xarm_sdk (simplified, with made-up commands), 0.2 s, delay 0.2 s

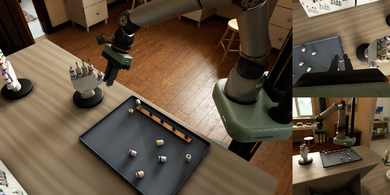R 617 54 208, 40 29 -87, 59 -81 0, 18. Base. Camera 531 684 743, -6 -70 -71, -100 8 1
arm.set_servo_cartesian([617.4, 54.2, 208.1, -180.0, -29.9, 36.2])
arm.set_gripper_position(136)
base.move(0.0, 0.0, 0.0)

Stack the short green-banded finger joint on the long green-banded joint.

arm.set_servo_cartesian([692.4, -11.3, 240.3, -180.1, -29.9, 28.7])
arm.set_gripper_position(0)
base.move(-0.1, 0.1, 0.0)
